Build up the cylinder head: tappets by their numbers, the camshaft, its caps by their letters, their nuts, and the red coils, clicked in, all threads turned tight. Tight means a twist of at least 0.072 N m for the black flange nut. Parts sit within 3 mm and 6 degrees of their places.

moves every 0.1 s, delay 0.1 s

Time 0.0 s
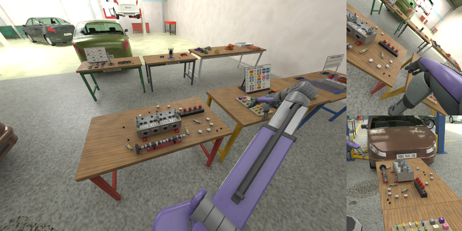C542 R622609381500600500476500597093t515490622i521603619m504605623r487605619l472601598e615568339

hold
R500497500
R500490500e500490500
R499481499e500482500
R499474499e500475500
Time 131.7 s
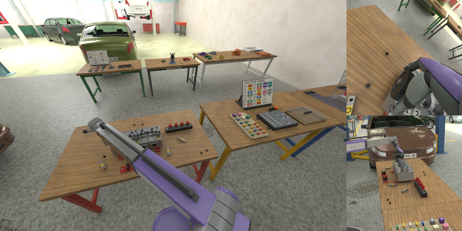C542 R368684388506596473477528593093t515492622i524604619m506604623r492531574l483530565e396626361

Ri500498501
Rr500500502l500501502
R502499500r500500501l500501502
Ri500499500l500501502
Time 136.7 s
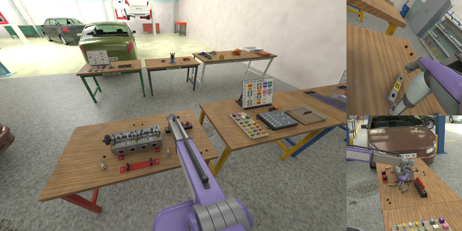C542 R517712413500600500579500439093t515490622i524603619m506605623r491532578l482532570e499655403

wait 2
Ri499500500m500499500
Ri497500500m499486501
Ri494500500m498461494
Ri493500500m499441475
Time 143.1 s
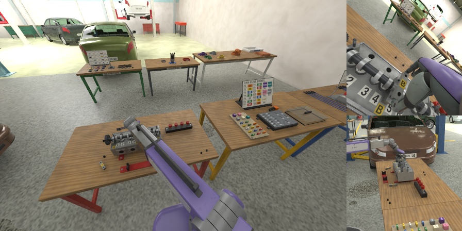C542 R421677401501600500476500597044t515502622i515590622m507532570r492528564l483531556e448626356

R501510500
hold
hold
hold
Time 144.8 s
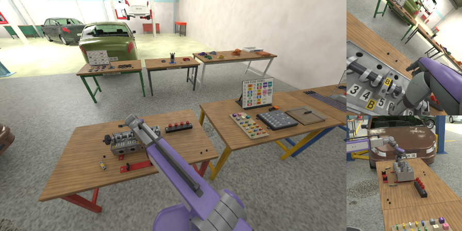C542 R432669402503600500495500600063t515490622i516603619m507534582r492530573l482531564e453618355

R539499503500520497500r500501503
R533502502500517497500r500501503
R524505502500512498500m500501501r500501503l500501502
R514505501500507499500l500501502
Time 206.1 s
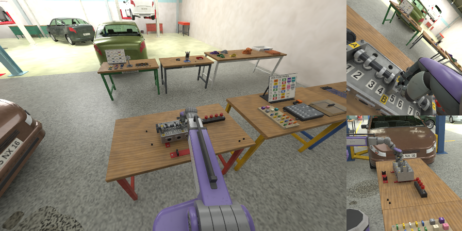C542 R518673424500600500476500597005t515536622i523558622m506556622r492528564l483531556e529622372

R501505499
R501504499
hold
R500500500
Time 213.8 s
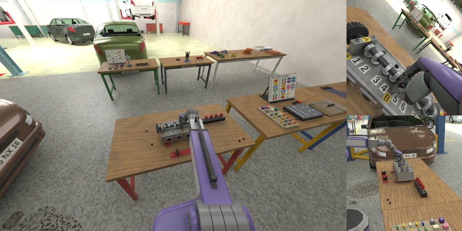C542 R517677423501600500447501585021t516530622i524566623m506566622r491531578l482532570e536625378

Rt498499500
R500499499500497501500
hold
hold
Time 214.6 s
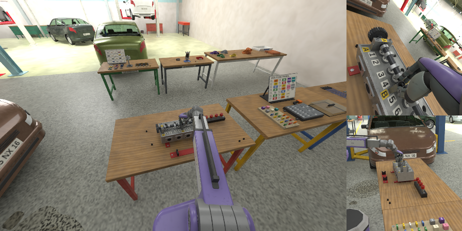C542 R517676423500600500431500572013t515533622i524561622m506562623r491531578l482532570e538625380

Rt500504500i500499500m500495500
R501499499500503500500t500504500m500495500
R500499499500503500500m500500499
R500499499500505500500t500500499i500498499
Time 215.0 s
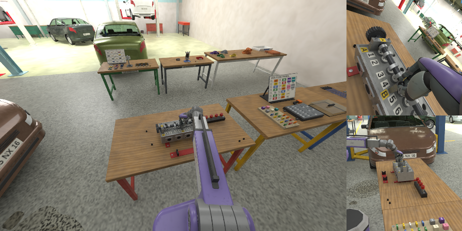C542 R518676423500600500434500575008t515536623i524560622m506560624r491531578l482532570e538625379

R500500500500511500500t500506498i499498500m500495498r500500499
R500500500500517500500t502515493i498493498m500489496r500499496l501500497
R500499499500522500500t502516494l502499496
R501499499500524500500t502514495i499496499m499491497r500499496
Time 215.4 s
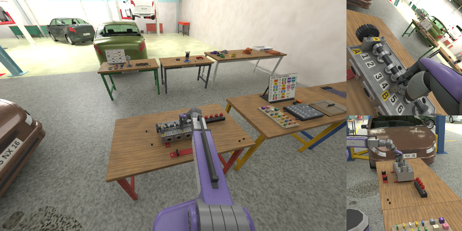C542 R517676423500600500451500587005t515538621i523557622m507560623r491531576l482532568e534625376

R501499499500525500500t502516494i499495499m499489496r500499496l502500496
R501499499501525500500t503518492i499494498m499487494r500499496l502500496
R500499499501525500500t504517493i499493498m500489495r500499496
R500499500500525500500t504515493i499494498r500499496l501499496
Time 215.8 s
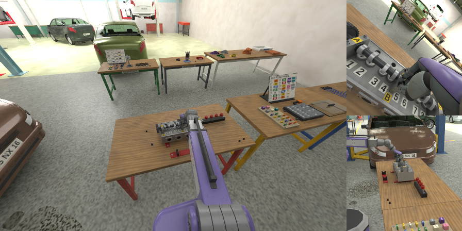C542 R518676423500600500479500598004t513539621i523556622m506559623r492530572l484531563e529625372

R501499500500525500500t505514495i499496499m499490496r500499496l500499496
R501499500500525500500t506512495i499497499m499491496r500499496
R501499499500525500500t508512496i499499500r500499496l500500498
R502499499500525500500t509511496m500492497r500500496l500501498
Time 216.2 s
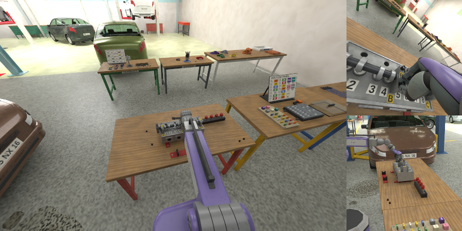C542 R517676423500600500517500599004t511539621i524555621m506560624r492528568l483530559e520625370

R502499499500520500500t509510497i499500500
R503499500500514500500t508509497i499500500r500500497
R503499499499509500500t501506498r500500497
R503499499499508500500m499490496
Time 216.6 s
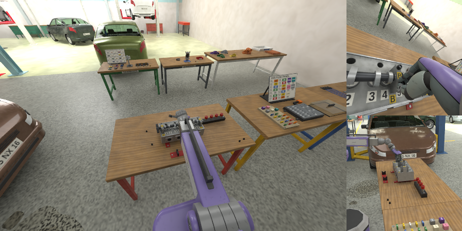C542 R517676423500600501538500593005t519539622i523557622m507560624r492528565l483531557e515625371

R502500498499508500500t498509496i499496499r500501498
R502500498500510500500t499511495m499490495r500501498
R502500498500515500500t499512495
R501500498500521500500t499514495i499494499m499489495
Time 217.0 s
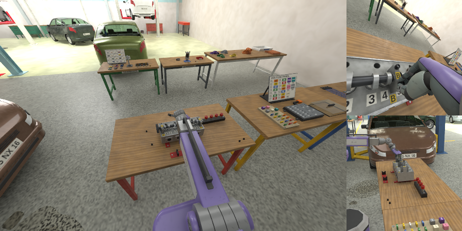C542 R518676423500600501548499588005t518538622i523557622m507559624r492529564l483531556e513625372

R501500498499525500500t499517493i499493498m499487494
R502500498499526500500t500518492
R502499498499525500500t501517493i499495498
R502499498499525500500t501514494i499496499m498490495
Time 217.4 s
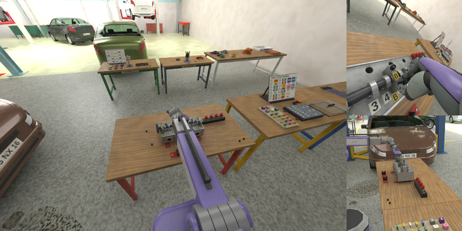C542 R517676423500600501577499564004t515539622i524556621m507559623r492529564l483531556e505625378

R502500498499525500500t502512495i499497499m498491496
R503500498499524500500t503511496i498498500
R503499498499517500500t504510497m500492497
R501499499500497500500t504508497i499499500m500493497
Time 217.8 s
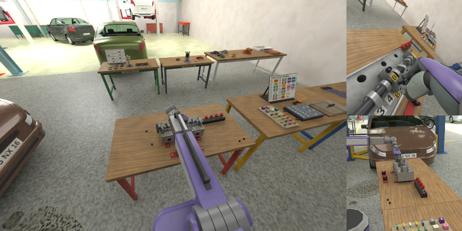C542 R517676424500600501592499540004t514538622i524555621m505559623r492529564l483531556e501625383

Ri499500500
Rt505509496
hold
hold
R502499498500499501500t503507498m500494498
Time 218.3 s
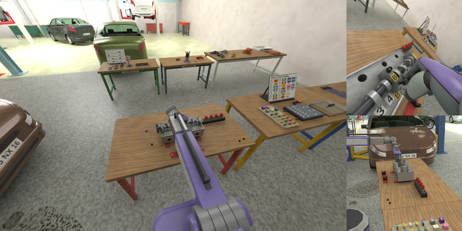C542 R517676424501600501589499546004t515538621i524556621m505559623r492529564l483531556e500625383

R502499498500498501500t501503499m500498499r500500499
R502499498500496500500t499500500i500501500m500501500r499500500
R502499498499493500500t499499500r499500500
R502499498499480500500m500501500r500500499
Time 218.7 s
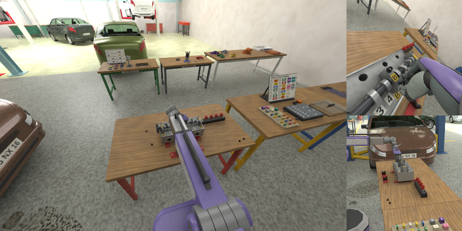C542 R517676424501600501587499549006t515537622i524556622m505560624r492529564l483531556e501625382

R502499499499464500500t500499500i500502501m500501500r500500499
R502499498500452500500t500497500i500503501m500503500
R501499498500447500500t500493499i500509501m500506499r500500503l500500502
R501499498500445501500t500493500m501506499l500499506
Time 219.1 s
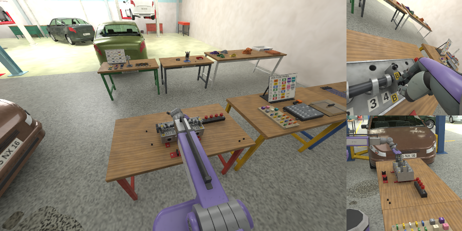C542 R517676424501600500553499585011t515535622i524559622m505563624r492529565l483531557e508625375

R501499499500444501500t500495500m501503499r499502509l500500510
R501499500501444501500i500502500l500500506
R501498500501445500500m500499500r500501505
R501498500501445501500r500501503l500500504
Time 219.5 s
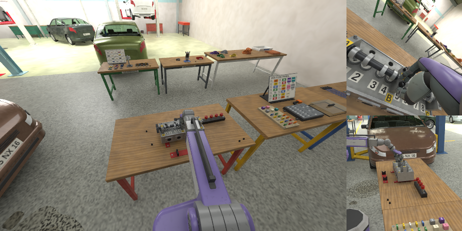C542 R517676423501600500481501598022t515529622i524566623m506567623r491530574l482531565e525624371

R501498500501448501500r500501503l500500504
R502499500500465502500l500501503
R503499499r500500502l500501502
R502499499499497502500r500500501l500501502
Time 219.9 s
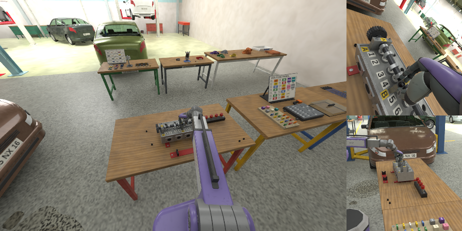C542 R518677423501600500430501571022t515529622i524566623m506566623r492531577l482531568e538625381

R501499499l500501502
Rl500501502
hold
hold
R501491499501499500500
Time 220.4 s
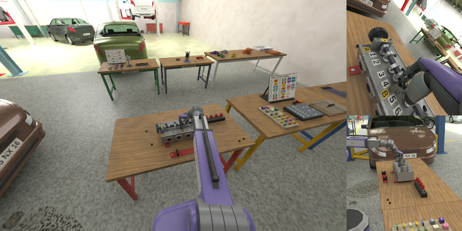C542 R518676423500600499430500571022t515529622i524566623m506566623r492531578l482532570e539625381

R500484500
R499485505
R497491513
R494496523
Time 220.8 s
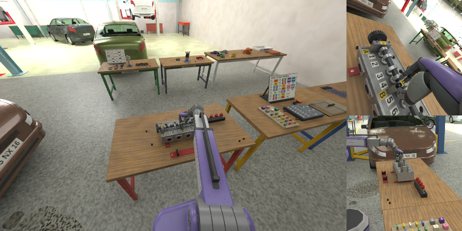C542 R517672425500600500429500571022t515529622i524566623m506566623r492531578l482532570e539621383

R492498529
R493501526
R496503518
R498507509
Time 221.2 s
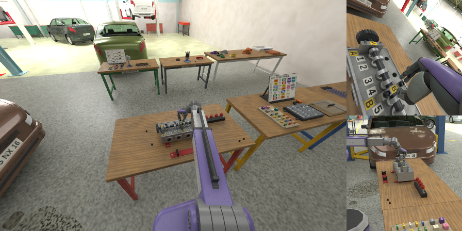C542 R515672435500600500429500571022t515529622i524566623m506566623r492531578l482532570e536621393

R500509502
R501509499
R501507499
R500504499
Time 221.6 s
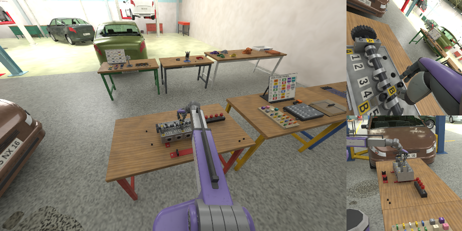C542 R514675436500600500429500571022t515529622i524566623m506566623r492531578l482532570e536624394

R500501499
hold
hold
R501499500500501500500t500503500i500496499m500497500
R501499500500502500500t500504500i500494499m500495500
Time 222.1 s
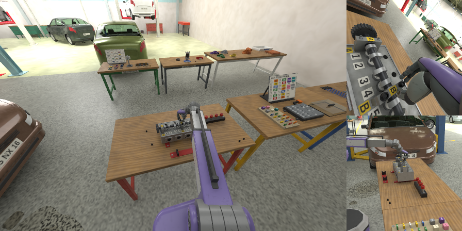C542 R514676436500600500430500571021t515529622i524565623m506566623r492531578l482532570e536625394

R501499499500502500500
R500499499500502500500t500504500i500498500m500495500
R500499499500503500500t500504500i500499500m500495500
R500499499500503500500i500499500m500495500
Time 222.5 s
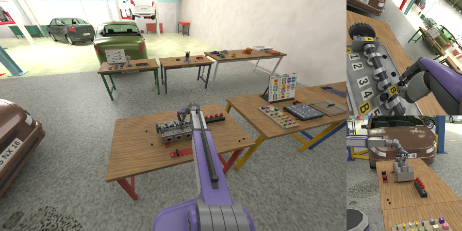C542 R514676436500600500432500573011t515534622i524561622m506560623r492531578l482532570e536625393

R501499499501503500500t500503500m501500500
R501499499501505500500t500504500i500499500m500501499
R501499499500511500500t500499500i500499500
R500499499500517500500
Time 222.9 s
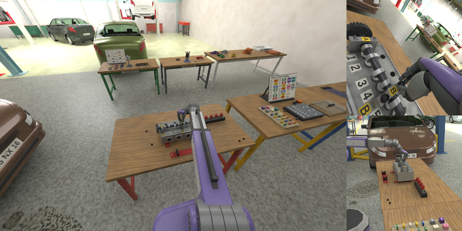C542 R514676436500600500438500579009t515536622i524560622m506561623r492531578l482532570e534625391

R500499499500521500500t500501500
R500499499500523500500t501511496i499496499m500494498r500500498l501500499
R501499499500525500500t503521492i498491498m499489496r500499496l501499496
R500499499500525500500t504526488i498487496m499486494
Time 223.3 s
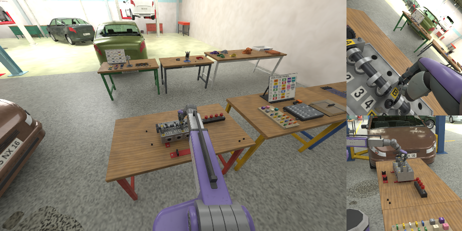C542 R514676436500600500462500592006t515538621i524558622m506560622r492531578l482532569e530625387

R500499499500525500500t503522490i498489497m499490495r500499496l502499496
R500499500500525500500t505522489m500490495r500499496l502500496
R501499500501526500500r500499496l501500496
R501499500501525500500t507520490i498493497r500499496l501499496
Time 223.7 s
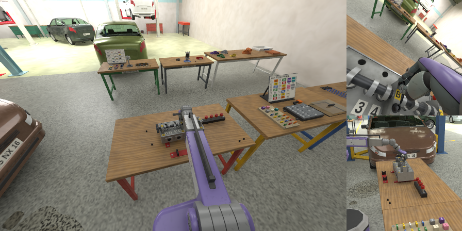C542 R514676436500600500500500600002t511539621i524555621m506559622r492530572l484531563e521625383

R502499500500525500500t508519491i498495498m500490495r500499496l500499496
R502499500499524500500t509516493i498496499m500491496r500499496l500500496
R502498500500519500500t510515494i499498499m499491496r500499496
R503499499500513500500t511514494r500499496
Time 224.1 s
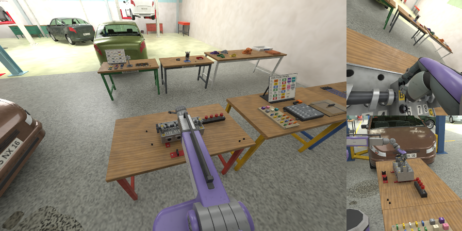C542 R514676436500600500528500596004t510539621i524555621m507561623r492529569l483531559e515625383

R503499499500510500500t511515494r500500496l500500499
R502499499499509500500t510517492i498494498m500491496
R501499500500509500500t509520491i497490497r500500497
R501499500500510500500t508522489i497488496r500500497
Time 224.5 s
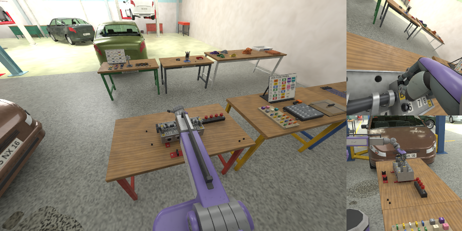C542 R514676436500600500541500591003t516539621i524558622m506556621r492528565l483531557e512625384

R501499500500515500500t504523489i497487496m500493497
R501499500499520500500t504524488i497486495m499491497
R501499500499524500500t505524488m499490496
R502499500499526500500t506523489i497488496m500491496
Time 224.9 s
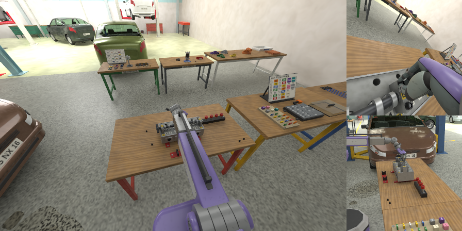C542 R514676436500600500560500580002t515540621i524556622m505557622r492528564l483531557e507625386

R502499499500526500500t506520491i497491497m501493497
R502500499500526500500t507517493i497493498m501494497
R502500499499526500500t507513495i498496499m500495498
R503499498499524500500t508509497i498498499m499495498
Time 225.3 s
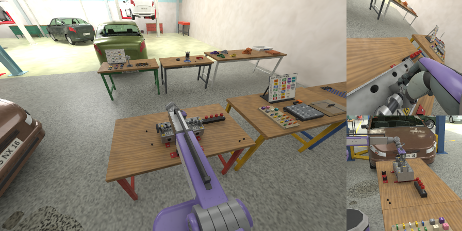C542 R514676437500600501586500550002t512540621i524554621m507559623r492528564l483531557e499625394

R503499498499516500500t508507498i499500500m499496499
Rt507506498i499501500r499501499l501500502
R504500497i499502500r499501500l501500503
Rm500494498r499501501
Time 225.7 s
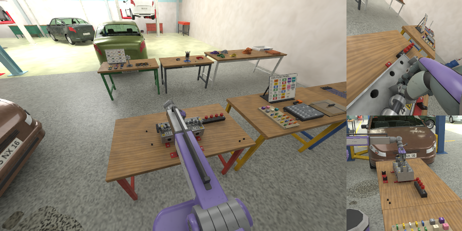C542 R514676437500600501592500538003t518539621i524554621m506560623r492529565l483531558e497624398

Rt500508497i499500500m500492497r500501500
R501499499500500500500t500510497i499499500r500500498l501500500
hold
Rt499509496
Rt499509496l501500500
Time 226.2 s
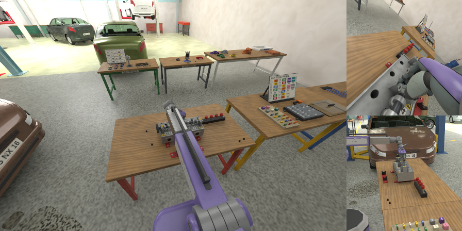C542 R514676437501600501592499538002t517540621i523554621m506560623r492529565l483531557e496625398

R501499499500500500500
hold
R501499499
hold
Rt499509496i500501500r500500498
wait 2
Rt498508497
Rt498507497m500493497
R502499498500499500500t499503499m500497499r500500499
R504499496500498501500t501500500m500501500r500500501l500500501
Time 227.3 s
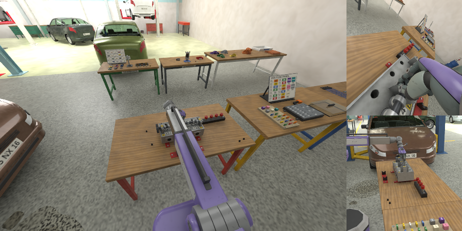C542 R513676437501600501592499539003t516540621i523554621m505561623r493529564l483530557e496625398

R504499496500497501500t500499500r499500500l500500501
R504499496499495501500i500501501m500501500r500500499l501500500
R504499496499484500500t499499500i500502501m500501500r500500499l500500499
R504499497500471500500t499497500i500503501m500503500
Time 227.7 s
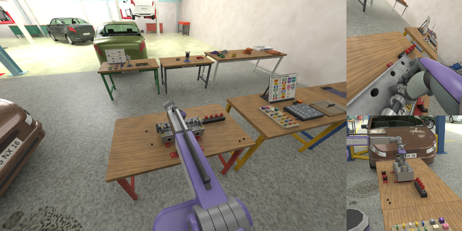C542 R514676437500600500588500548006t517538622i524555621m505562624r493529565l483530557e498624395

R503499497500460500500t499493500i500510502m500506500r500500503l500500502
R503499498500455500500t498490500i500513502r499501506l500500505
R502499498501452500500t498492500i499512501m501502499l500501510
R501499499501452500500t499497500i500505500m501499499l500501506
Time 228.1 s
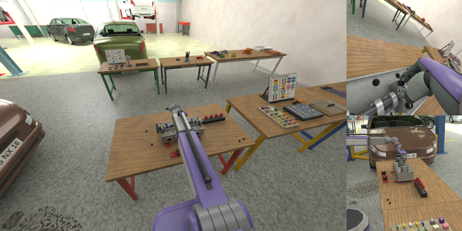C542 R514676436500600499546501589023t515529622i524567624m506568623r492529570l483530561e509625385

R501499499501452500500i500499499r500501503l500501504
R502499500501452501500r500501503l500501502
R502498499501452501500i500498500r500501503l500501502
R501498500501452501500r499501503l500501502
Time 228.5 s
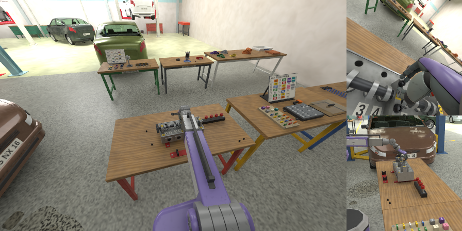C542 R514676436500600499491501600022t515529622i524567623m506567623r492530573l482531565e521625384

R501498500501452501500r499501503l500501502
R501499500501454501500l500501502
R501499500501468501500r500500502l500501502
R501499500500485500500l500500502
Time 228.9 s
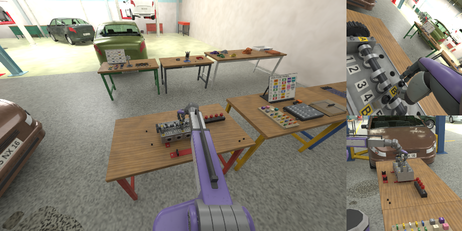C542 R514676436500600501432500573022t515529622i524566623m507566623r491531577l482533568e535625393

hold
Rl500500503
Rl500500501
Rl500500501
hold
R499493499t500497500i500503500m500503500
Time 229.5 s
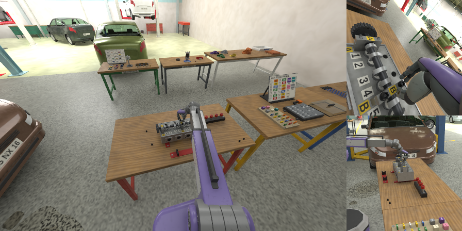C542 R514676436501600500429500571022t515529622i524566623m507566623r491531578l482532570e536625394

R497480499500502500500t500493500i500507500m500507500
R489473500500505500500
R476476500500511500500
R464485501500516500500
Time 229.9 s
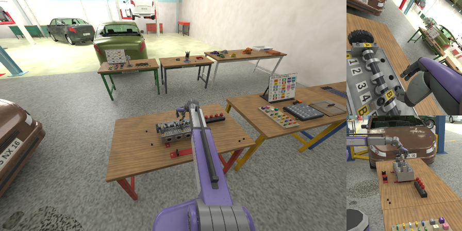C542 R510668437501600500435500576035t515523622i524573623m507573623r491531578l482532570e531618393

R458493501500519501500
R456499501501520501500
R455503501501520500500
R456506501500520500500
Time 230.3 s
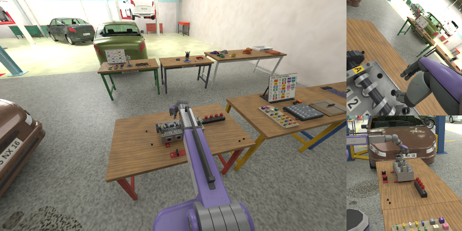C542 R493667437500600500457500590036t515522622i524573623m507573623r491531578l482532570e512617389

R455507501500520501500
R456509501500521501500
R456510501500521500500
R456511501500521500500
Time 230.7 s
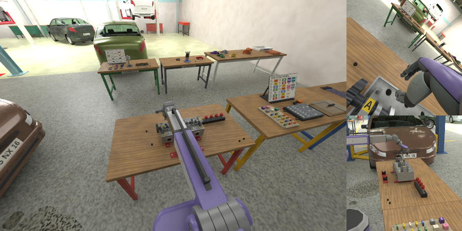C542 R475671438500600499484501599036t515522622i524573623m507573623r491531578l482532570e491620388

R456511501500520500500
R456513501500520501500
R456516501501520501500
R457520501501520500500
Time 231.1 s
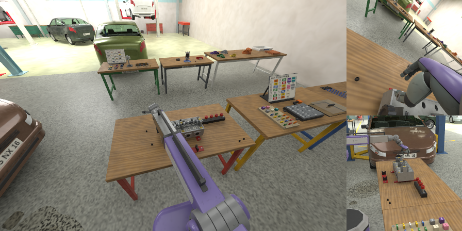C542 R457677439500600500512500599036t515522622i524573623m507573623r491531578l482532570e469625389

R457524501500520500500
R457529501500520500500
R459536501500519501500
R464542501500517501500
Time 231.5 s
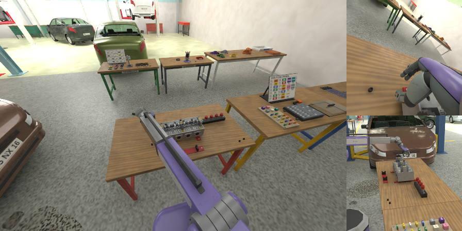C542 R441687440500600500536500593036t515522622i524573623m507573623r491531578l482532570e452632391

R472548501500513501500
R481548500500509500500
R490541499500505500500
R497528499
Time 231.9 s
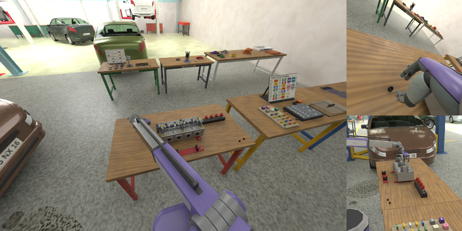C542 R430708440500600500552500586036t515522622i524573623m507573623r491531578l482532570e434652394

R500514499
R501503500
hold
hold
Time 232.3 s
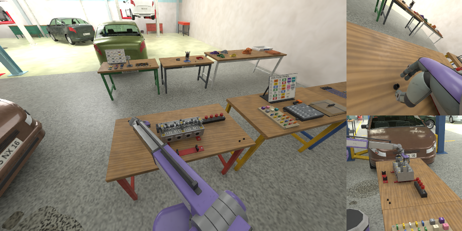C542 R430712440500600500552500586036t515522622i524573623m507573623r491531578l482532570e434656395

hold
hold
hold
R502498499
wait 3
R500507500t500503500i500494500m500497500
R500516500500501500500t500505500i500493500m500495500
